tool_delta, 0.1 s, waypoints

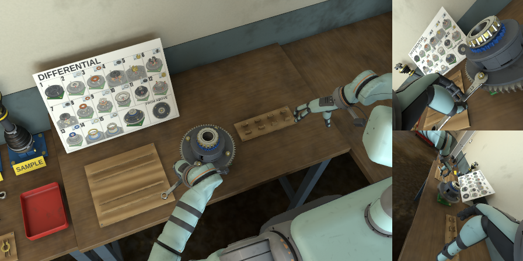R 336 964 620, 0 100 0, -97 0 24, 81, tips 13 -8 104, 18 86 105, 4 86 105. L -51 1089 496, -4 100 3, 66 5 -75, 10, tips 13 -28 105, 18 -50 105, 4 -50 105. Base. Camera 1180, -1 85 52, 100 1 0

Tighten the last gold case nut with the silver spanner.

R500501500500500499499t500500501i501499500m500500500 L500496500500501505490t501491497i499504499m499502499 B500500500
